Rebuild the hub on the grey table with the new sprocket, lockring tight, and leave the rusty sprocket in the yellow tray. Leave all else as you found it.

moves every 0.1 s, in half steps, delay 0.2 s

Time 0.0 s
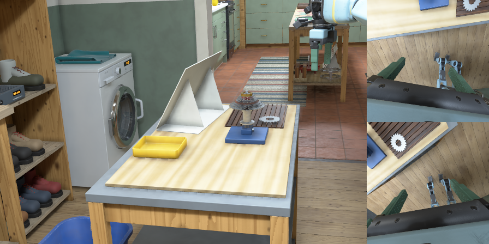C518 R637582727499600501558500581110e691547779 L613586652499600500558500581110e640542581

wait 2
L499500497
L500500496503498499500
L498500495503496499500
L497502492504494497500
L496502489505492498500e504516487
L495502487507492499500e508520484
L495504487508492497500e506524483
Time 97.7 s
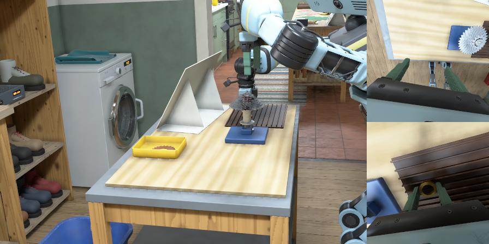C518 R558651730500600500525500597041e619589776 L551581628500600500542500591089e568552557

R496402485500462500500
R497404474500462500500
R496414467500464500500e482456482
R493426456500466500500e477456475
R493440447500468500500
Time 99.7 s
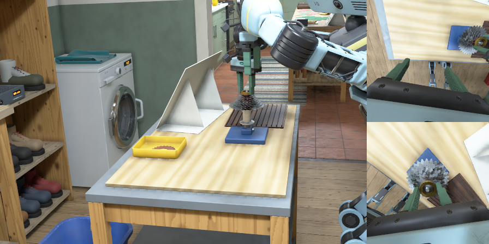C518 R552614683499600500431500573041e596572746 L551581628500600500542500591089e568552557

hold
R499500502501544498500e502492501
R499500502501590498500
R499500502500610500500
R499500502500610500500
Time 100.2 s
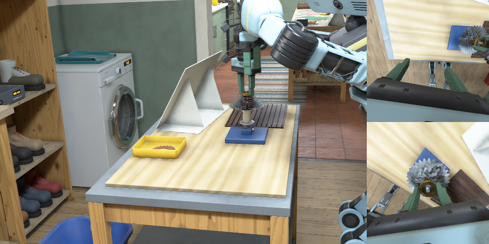C518 R552614683500600500449500586041e596571746 L551581627500600500542500591089e568552557

R499500502501610498500e502486501
R500500500501610498500
R500500500500610500500
R500500500502610501500
R500500500503610499500
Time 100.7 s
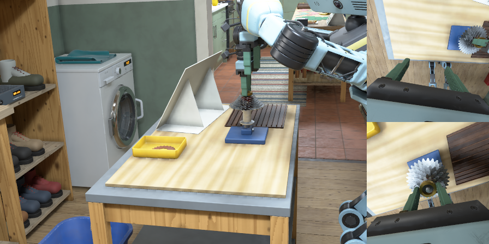C518 R552614683500600500547500588041e597568746 L551581628500600500542500591089e568552557

R498500499501608498500e500488496
R498500499501608498500
R498500499501610498500
R498500499501612498500e502486496
R498500499501610498500
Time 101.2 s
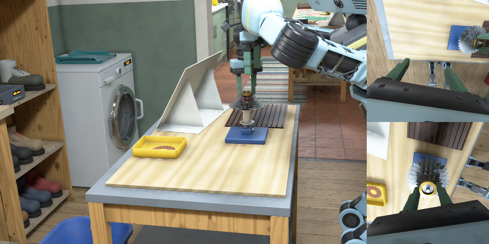C518 R552615684500600500600501496041e598565746 L551581628500600500542500591089e568552557

R496500498501610498500
R496500498501610498500e504484497
R496502498498610499500
R496502498500610500500
R496502500500610500500
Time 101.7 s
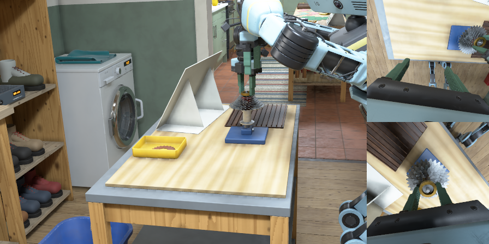C518 R553615684500600501557500418041e598562745 L551581628500600500542500591089e568552557

R496502500500610500500e507478499
R496502500500610500500
R496502500500610500500
R496502500502610501500
R496502500502610501500
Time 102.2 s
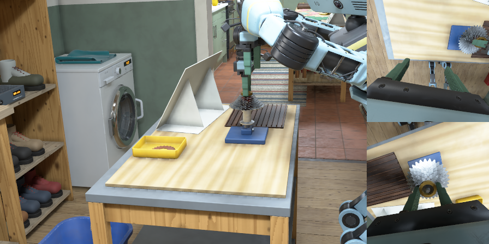C518 R553615683501600500460500408041e599557744 L551581627500600500542500591089e568552557

R497502501503610499500
R497502501501610498500
R497502501501610498500e507474490
R497502501503602499500
R497502501503564499500
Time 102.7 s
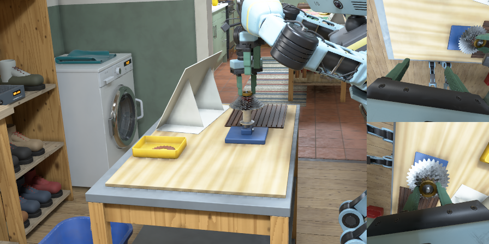C518 R552615683500600499401499486041e600553743 L551581628500600500542500591089e568552557

R497502501501524498500
hold
hold
R500500500500500500500
hold
hold
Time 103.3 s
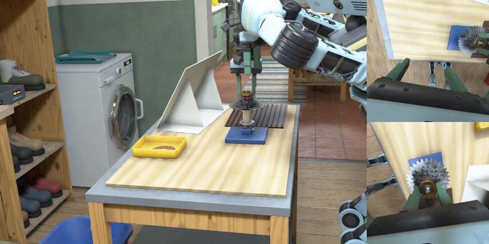C518 R552615683499600500403499525041e601549742 L551581628500600500542500591089e568552557

hold
R497500501498454499510
R497500501498408499509
R499502502500392500500
R500502500500392500500
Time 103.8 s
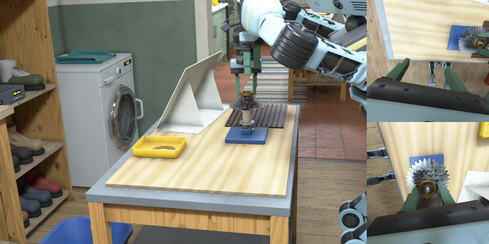C518 R552615683500600500400500503051e601550742 L551581627500600500542500591089e568552557

R501500498500390500500
R500500500499390502500
R500500500497390501500e497514505
R500500500498390499500
R500500500500390500500
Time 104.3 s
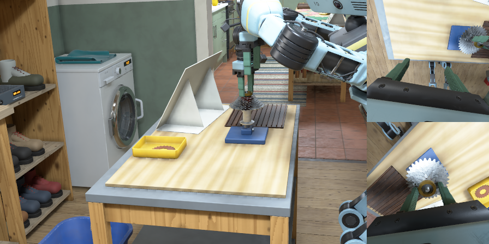C518 R552615683500600500445500416050e599557744 L551581628500600500542500591089e568552557

R500500500499390502500
R500500500499390502500
R502500501499390502500
R500500500498392499500e500510504
R500500500500392500500
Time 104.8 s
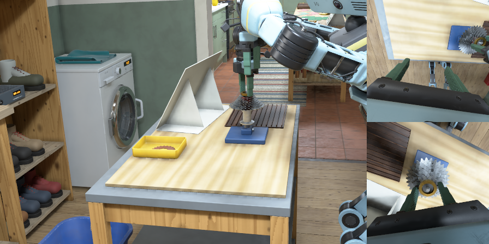C518 R552615683500600500543500410050e598561745 L551581628500600500542500591089e568552557

R500500500500390500500
R500500500498390499500
R500500500497390501500
R500500500499390502500
R500500500499390502500e498506499
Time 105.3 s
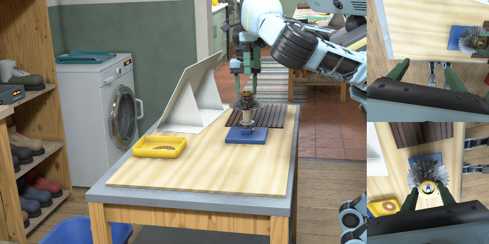C518 R552615683500600500600500500050e597566746 L551581628500600500542500591089e568552557

R500500500500390500500
R500500500500392500500
R500500500500392500500
R500500500500390500500
R500500500497390501500e498506499
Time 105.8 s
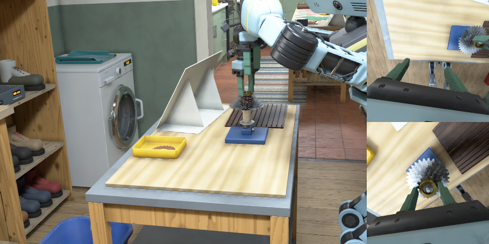C518 R552615683500600500561500579050e597568746 L551581628500600500542500591089e568553557

R500500500497390501500
R500500500499390502500
R500502500500390500500
R500500500500398500500
R500498500500436500500
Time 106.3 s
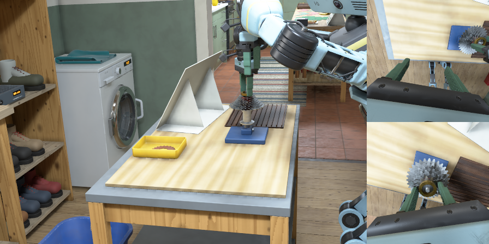C518 R552615683499600500464500593050e597570746 L551581628500600500542500591089e568552557

R500498500500484500460
R500500500500542500460
R500502500500588500460e502486501
R497502501503608499490
R497502501503610499490
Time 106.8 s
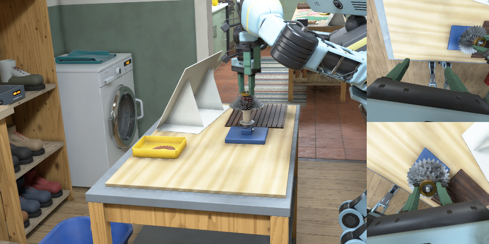C518 R552614683500600500449500586042e596572746 L551581627500600500542500591089e568552557

R497502501502610501490
R497502501502610501500
R498502499503610499500
R498502499503610499500
R498502499503610499500e503488499
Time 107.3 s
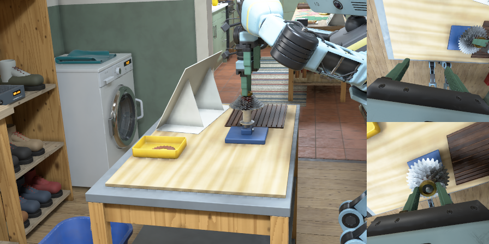C518 R552614683500600500547500588042e597569746 L551581628500600500542500591089e568552557

R498502499501610498500
R498502499501610498500
R498502499501610498500
R498502499501610498500e502484496
R498502499501610498500
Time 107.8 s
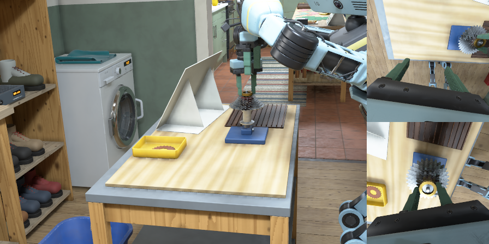C518 R552615683500600500600500506042e597566746 L551581628500600500542500591089e568552557

R498502499501610498500
R498502499501610498500
R498502499500610500500
R498502499500610500500e504482497
R496502498501610498500
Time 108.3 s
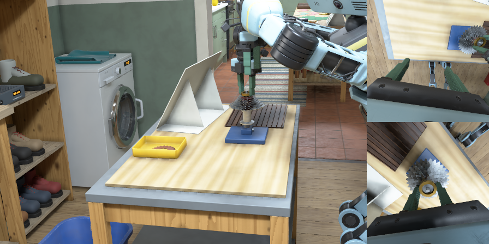C518 R552615683500600500557500418042e598563745 L551581628500600500542500591089e568552557

R496502500501610498500
R497504501502610501500
R497504501502610501500
R497504501503610499500e503478490
R497504501503610499500
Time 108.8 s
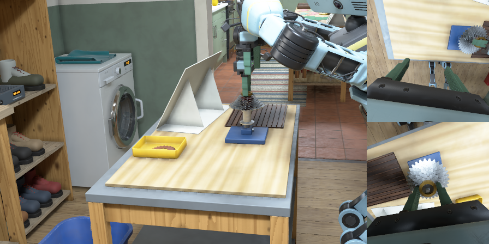C518 R552615683500600499460499408041e599559745 L551581628500600500542500591089e568552557

R497504501503610499500
R497504501501610498500
R497504501501610498500
R497504501501602498500
R497504501501564498500
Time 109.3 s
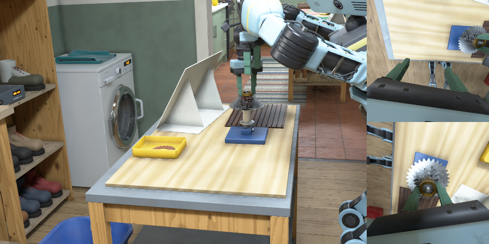C518 R552615683499600499401499487041e601553744 L551581628500600500542500591089e568552557

R497504501501524498500
hold
hold
R500500500500500500500
hold
hold
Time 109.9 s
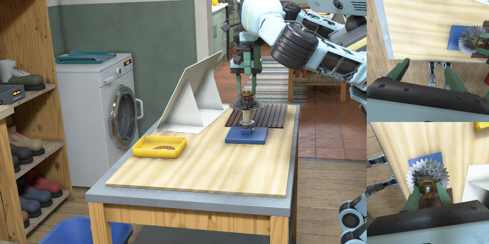C518 R552615683499600500403499526041e601551743 L551581628500600500542500591089e568552557

hold
R497502501501456498510
R497502501500412500509
R500502500498394499500
R500502500498390499500
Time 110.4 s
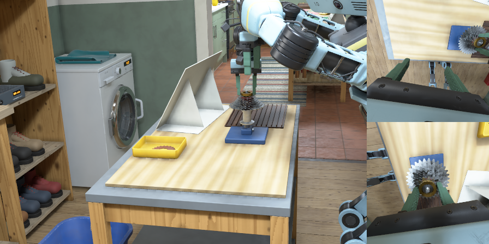C518 R552615683500600500400500504051e601551743 L551581627500600500542500591089e568552557

R500500500500390500500
R500500500499390502500
R500500500499390502500e499512506
R500500500499390502500
R500500500500392500500
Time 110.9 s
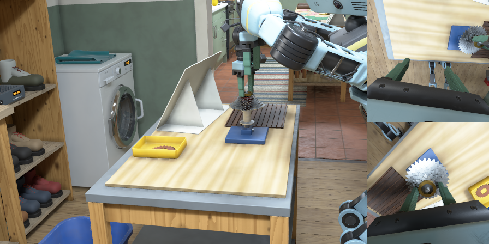C518 R552615683500600500444500417050e599558744 L551581627500600500542500591089e568552557

R500502500500392500500
R500500500498390499500
R500500500497390501500
R500500500499392502500e499508502
R500500500499390502500
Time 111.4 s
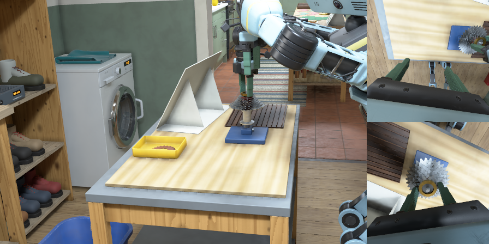C518 R552615683500600500550500414050e598563745 L551581628500600500542500591089e568552557

R500498500500390500500
R500498500500390500500
R500502500500390500500
R500500500497390501500e497510501
R500500500498392499500
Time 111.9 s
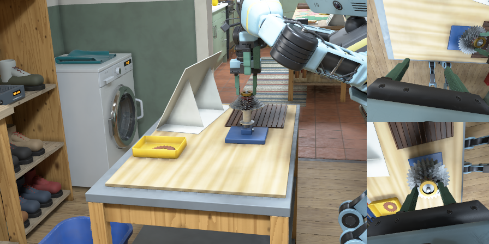C518 R552615683500600500599500488050e597566745 L551581628500600500542500591089e568553557

R500500500500392500500
R500502500499390502500
R500500500499390502500
R500500500500390500500e501504503
R501500498500390500500
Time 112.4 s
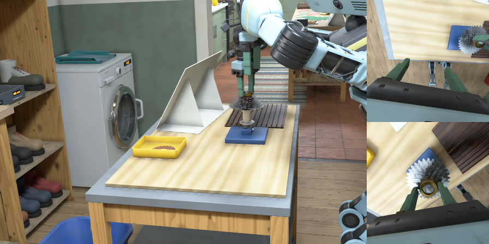C518 R552615683500600500562500578050e597569746 L551581627500600500542500591089e568552557

R500498500500392500500
R500500500498390499500
R500500500498390499500
R500500500499396502500
R500500500499432502500
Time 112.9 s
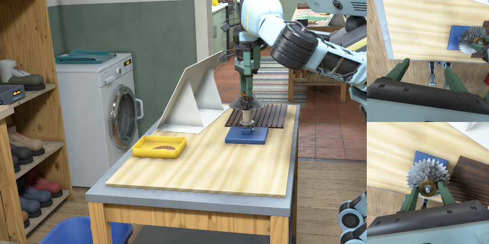C518 R552615683500600500466500594050e596571746 L551581628500600500542500591089e568553557

R500500500500478500460
R500500500500536500460e499492497
R500500500503584499460
R499500502503606499490
R499500502502610501490
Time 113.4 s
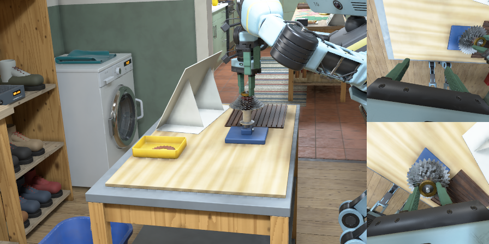C518 R552615683500600500456500590041e596572746 L551581628500600500542500591089e568553557

R499500502502610501490e504486504
R500500500502610501500
R500500500503610499500
R500500500501610498500
R498500499501610498500
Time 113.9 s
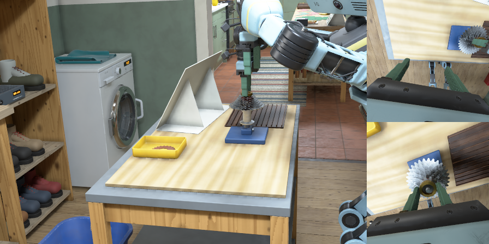C518 R552615683499600500545500589041e597569746 L551581628500600500542500591089e568552557

R498500499503610499500
R498500499503610499500e502484496
R498500499501610498500
R498500499501610498500
R498500499501610498500
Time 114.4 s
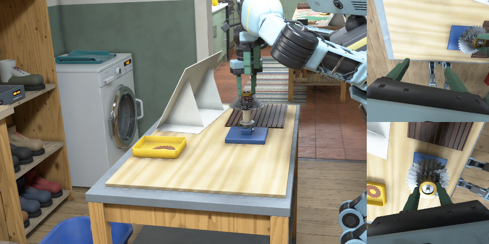C518 R552615684500600500600500508041e597567746 L551581628500600500542500591089e568552557

R498500499501610498500e504482497
R496500498501610498500
R496500498500610500500
R496500498500610500500
R496500498500610500500
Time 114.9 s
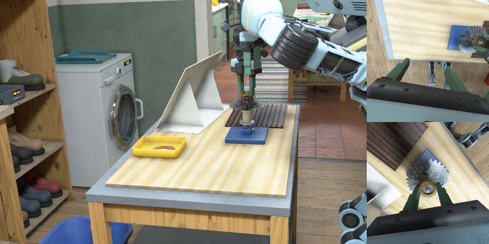C518 R553615684501600501559500419041e598563745 L551581628500600500542500591089e568553557

R496500500500610500500
R496500500500610500500e505480498
R496500500502610501500
R496502500502610501500
R496502500503610499500
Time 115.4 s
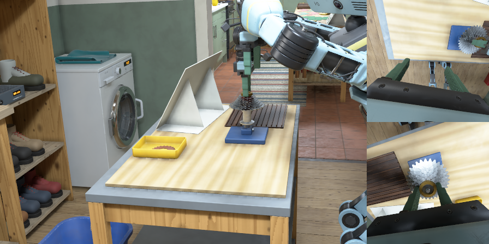C518 R553615683501600499462500408041e599560745 L551581628500600500542500591089e568552557

R497502501503610499500
R497500501503610499500
R497500501503610499500e505474489
R497500501501604498500
R497500501501568498500
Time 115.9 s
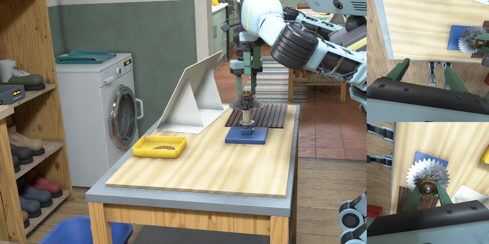C518 R552615683500600500401500484041e600555744 L551581628500600500542500591089e568552557

R497500501501526498500
hold
hold
R500500500500500500500
hold
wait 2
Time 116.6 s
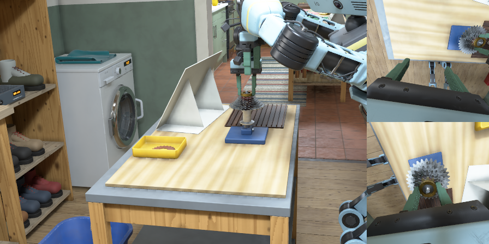C518 R552615683499600500403499525041e601552743 L551581628500600500542500591089e568552557

R499500502500454500510
R497500501500408500509
R497500501498392499500
R500500500498390499500
R500502500499390502500
R500500500499390502500
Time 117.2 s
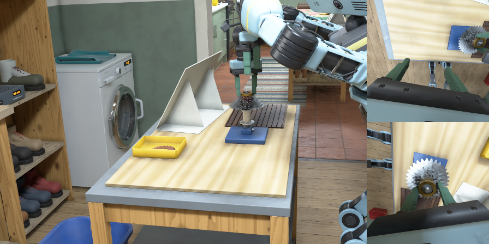C518 R552615683500600499407500463050e599556744 L551581628500600500542500591089e568552557

R500500500499390502500e496514503
R500500500499392502500
R502502501500392500500
R500500500500390500500
R500500500499390502500
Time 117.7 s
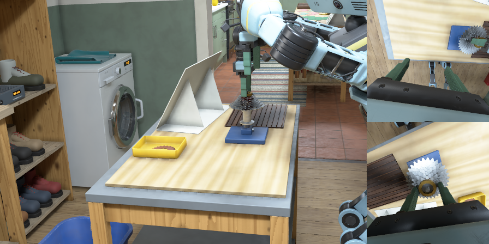C518 R552615683500600500473500404050e599560745 L551581628500600500542500591089e568552557

R500500500499390502500e497510501
R500500500500390500500
R501500498498390499500
R500500500498392499500
R499500502499392502500
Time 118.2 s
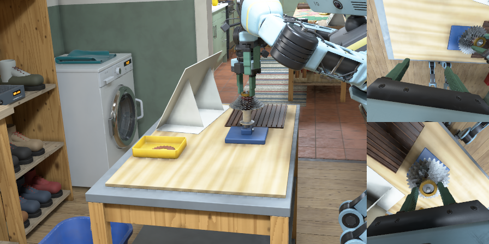C518 R552615684500600500568500427050e598564745 L551581628500600500542500591089e568552557

R500500500499390502500e498504499
R500500500500390500500
R500498500500390500500
R500502500498390499500
R500500500497390501500
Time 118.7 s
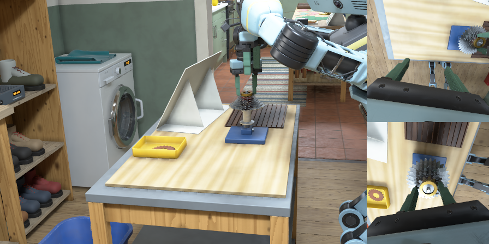C518 R552615684500600500598500520050e597567746 L551581628500600500542500591089e568552557

R500500500499392502500
R500500500500392500500
R501500498500390500500
R500500500499390502500e498504499
R500500500499390502500
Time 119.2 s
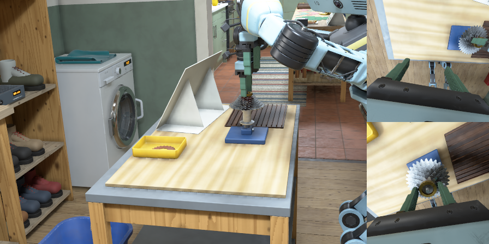C518 R552615684500600500534500594050e597570746 L551581628500600500542500591089e568552557

R500498500500390500500
R500498500500398500500
R500500500500436500500
R500502500500484500460
R500502500500542500460
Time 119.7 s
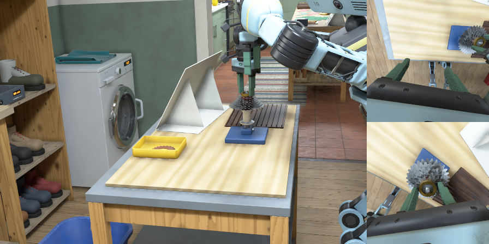C518 R552615683500600500439500579050e596572746 L551581628500600500542500591089e568552557

R500500500500588500460e502488501
R499500502501606498490
R499500502501610498490
R499500502503610499490
R500502500502610501500
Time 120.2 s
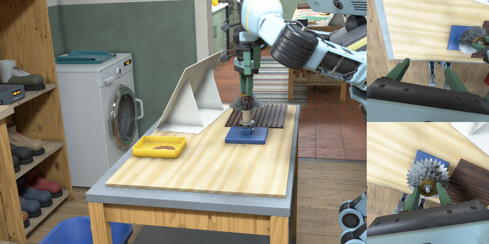C518 R552615683500600500477500597041e596571746 L551581628500600500542500591089e568552557

R500502500502610501500
R500502500503608499500e501486498
R498502499501608498500
R498502499501610498500
R498502499501610498500
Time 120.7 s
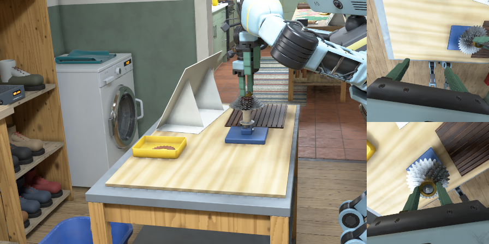C518 R552615684500600500571500570041e597569746 L551581628500600500542500591089e568552557

R498502499501610498500
R498502499501610498500e502484496
R498502499501610498500
R498502499501610498500
R496502498501610498500
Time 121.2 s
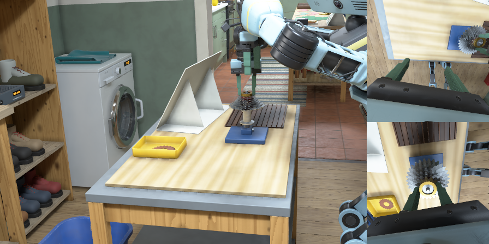C518 R552615684500600500597500476041e598566746 L551581628500600500542500591089e568552557

R496502498501610498500
R496502498501610498500
R496502498500610500500e504482497
R496502500500610500500
R496502500502610501500
